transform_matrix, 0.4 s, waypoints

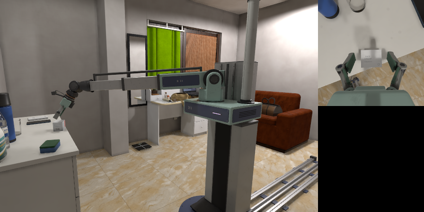R 831 -575 941, 54 -18 -82, -33 -94 0, 84. Base. Camera 923 765 1212, -54 -82 -17, -84 55 0
matrix: 0.779 -0.327 0.535 0.831 -0.270 -0.945 -0.184 -0.575 0.566 -0.001 -0.824 0.941; gripper: 0.084
base: 0.000 0.000 0.000

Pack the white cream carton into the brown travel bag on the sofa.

matrix: 0.770 -0.340 0.539 0.830 -0.278 -0.940 -0.196 -0.574 0.574 0.001 -0.819 0.896
